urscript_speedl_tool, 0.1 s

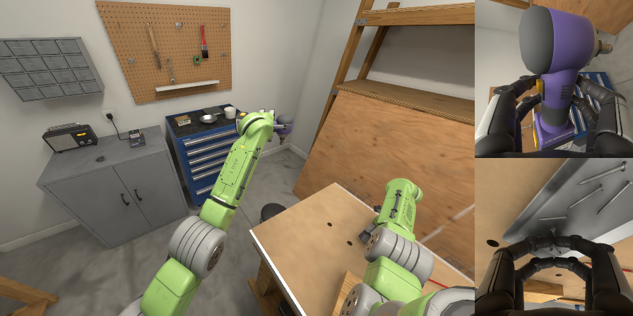R 575 689 290, -5 94 -34, 99 0 -16, 0, tips 18 -7 130, 18 7 130, -18 6 129, -18 -6 130. L 125 305 611, 31 36 88, -3 93 -37, 44, tips 18 38 146, 18 -22 145, -18 -24 145, -18 32 146. Base. Camera 703, 0 62 78, 100 0 0

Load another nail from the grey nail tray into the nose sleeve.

speedl(in_tool([-0.035, 0.000, -0.099, 0.00, 0.00, 0.00]), a=5) # right
rq_move(254) # right
set_thumb([0.000, 0.000, 0.000]) # right
set_index([0.000, 0.000, 0.000]) # right
set_middle([0.000, 0.012, 0.007]) # right
set_ring([0.000, -0.014, 0.007]) # right
speedl(in_tool([0.000, 0.000, 0.000, 0.00, 0.00, 0.00]), a=5) # left
rq_move(195) # left
set_thumb([0.000, 0.000, 0.000]) # left
set_index([-0.010, -0.005, 0.005]) # left
set_middle([-0.010, 0.000, -0.005]) # left
set_ring([-0.010, 0.000, -0.005]) # left
set_base([0.000, 0.000, 0.00])
